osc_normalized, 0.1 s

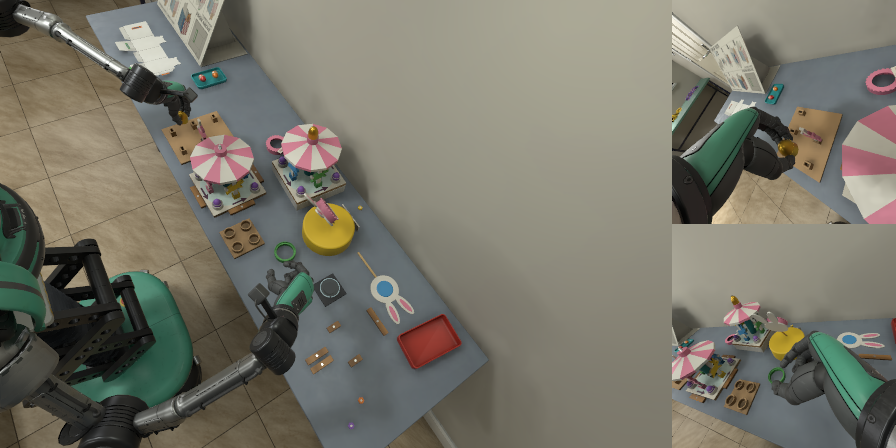R 519 -290 189, -2 80 -61, 100 2 -1, 12, tips 15 27 124, 15 66 125, 6 44 74, -10 40 66, -21 39 60. L 499 250 169, 0 1 -100, -62 -79 0, 18, tips 14 -30 124, 25 -64 126, 6 -63 125, -10 -43 56, -22 -42 51. Base. Camera 374 -568 950, 36 36 -86, 84 -53 13

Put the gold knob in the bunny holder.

[0.000, 0.000, 0.000, 0.000, 0.000, 0.000, 0.75, 0.000, 0.000, 0.000, 0.000, 0.000, 0.000, 0.000, 0.000, 0.000, 0.000, 0.000, 0.000, 0.000, 0.000, 0.000, -0.032, 0.097, -0.070, -0.002, -0.003, -0.019, 0.94, 0.000, 0.000, 0.000, 0.000, 0.000, 0.000, 0.000, 0.000, 0.000, 0.000, 0.000, 0.000, 0.000, 0.000, 0.000, 0.000, 0.000, 0.000]
